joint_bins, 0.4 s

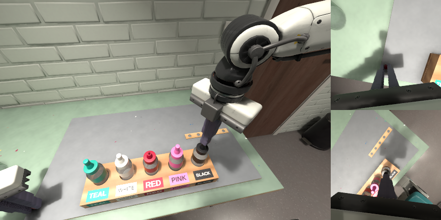R joints 134 43 -119 128 -63 75 -47, 333 -165 174, 1 1 -100, -87 -50 -1, 0. L joints 105 90 -118 133 -99 81 -116, 295 359 26, 0 0 -100, 34 -94 0, 12. Torso joints 334. Base. Camera 149 -14 490, 71 -13 -69, -18 -98 0

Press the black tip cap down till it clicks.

129 126 131 126 131 132 128 0 128 129 128 128 128 128 128 0 127 128 128 128
